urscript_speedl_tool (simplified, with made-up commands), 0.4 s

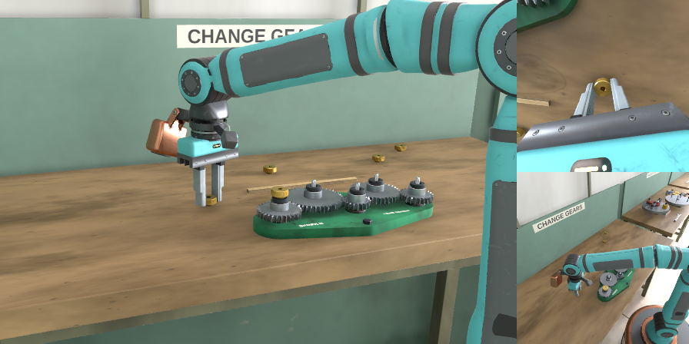R -87 382 1038, 0 100 0, -72 0 -69, 29. Base. Camera 408, 1 30 95, 100 -2 0

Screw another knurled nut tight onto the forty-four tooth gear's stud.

speedl(in_tool([0.150, -0.114, -0.114, 0.00, 0.00, -1.02]), a=5)
rq_move(252)
set_base([0.000, 0.000, 0.000])
